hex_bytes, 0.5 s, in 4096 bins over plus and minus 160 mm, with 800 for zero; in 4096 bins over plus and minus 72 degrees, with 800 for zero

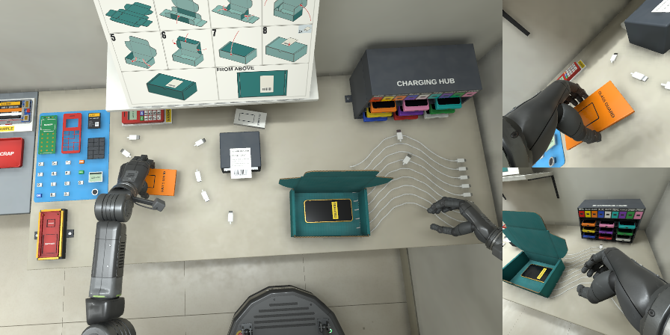R 481 1007 88, -65 76 -1, -1 0 100, 26, tips 15 27 124, 21 67 125, 4 67 125, -13 68 122, -28 70 109. L -305 1109 212, 1 100 2, -9 2 -100, 74, tips 15 2 125, 21 -87 125, 4 -87 125, -12 -85 122, -28 -93 108. Base. Camera 1984, 0 98 22, 100 0 0

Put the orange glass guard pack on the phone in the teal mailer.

800800800800800800BB380080080080080080080080080080080080080080080097687C7E180080080062880080080080080080080080080080080080080281180A800800800
